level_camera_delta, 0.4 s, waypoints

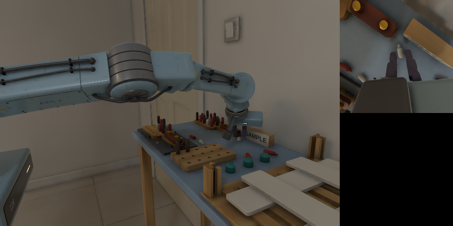R 221 245 709, 18 87 47, 94 -1 -35, 18. Base. Camera 278, -1 23 97, 100 4 0

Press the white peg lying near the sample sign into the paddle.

R500516499499500500500 B500500500
